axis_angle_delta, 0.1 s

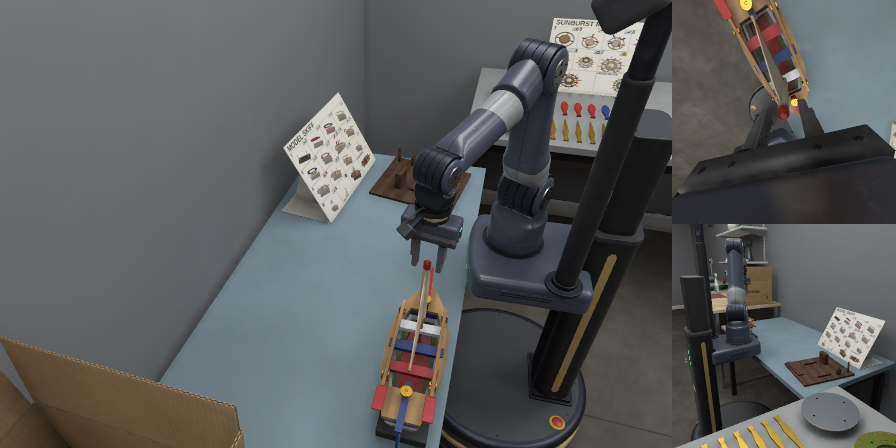R 269 372 1079, 0 2 -100, 98 -20 0, 40. Base. Camera 234 1110 1788, 23 -74 -64, -97 -26 -4

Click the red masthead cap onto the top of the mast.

position: 0.0 0.0 0.6
base: 0.0 0.0 0.0
